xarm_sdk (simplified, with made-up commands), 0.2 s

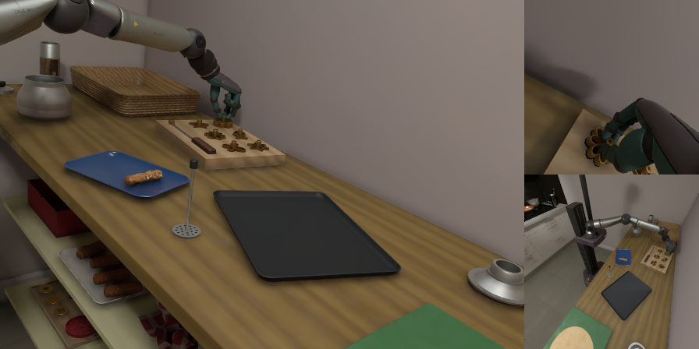R 847 176 62, 8 -1 -100, 98 -18 8, 4, tips 16 35 124, 24 54 125, 6 55 125, -10 42 56, -22 42 51. Base. Camera -30 -936 412, 65 68 -34, 75 -64 15
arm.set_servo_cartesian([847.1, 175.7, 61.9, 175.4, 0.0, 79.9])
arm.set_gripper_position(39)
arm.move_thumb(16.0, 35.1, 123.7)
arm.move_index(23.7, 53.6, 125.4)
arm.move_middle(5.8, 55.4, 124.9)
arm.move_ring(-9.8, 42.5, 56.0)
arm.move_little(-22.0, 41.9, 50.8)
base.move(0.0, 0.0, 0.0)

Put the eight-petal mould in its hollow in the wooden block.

arm.set_servo_cartesian([846.9, 175.3, 55.7, 175.4, 0.0, 79.9])
arm.set_gripper_position(0)
arm.move_thumb(16.1, 45.2, 120.7)
arm.move_index(22.7, 48.6, 123.6)
arm.move_middle(6.1, 49.6, 122.2)
arm.move_ring(-9.9, 41.9, 56.5)
arm.move_little(-21.7, 41.9, 50.7)
base.move(0.0, 0.1, 0.0)
